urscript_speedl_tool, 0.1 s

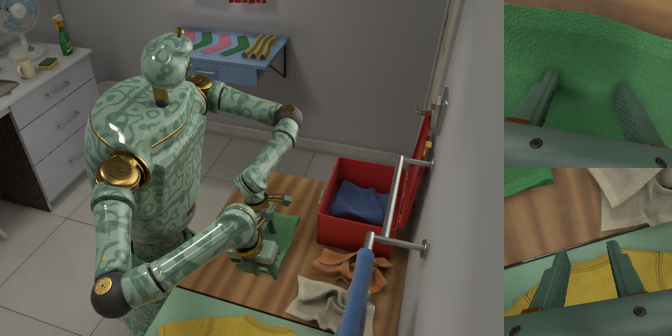R -1 874 715, 28 95 16, 90 -20 -39, 39. L 12 1006 952, 22 97 -9, -36 -1 -93, 60. Base. Camera 1026, -2 61 79, 100 4 0

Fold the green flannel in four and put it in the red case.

speedl(in_tool([0.000, 0.000, 0.000, 0.00, 0.00, 0.00]), a=5) # right
rq_move(164) # right
speedl(in_tool([0.000, 0.000, 0.000, 0.00, 0.00, 0.00]), a=5) # left
rq_move(130) # left
set_base([0.000, 0.000, 0.00])
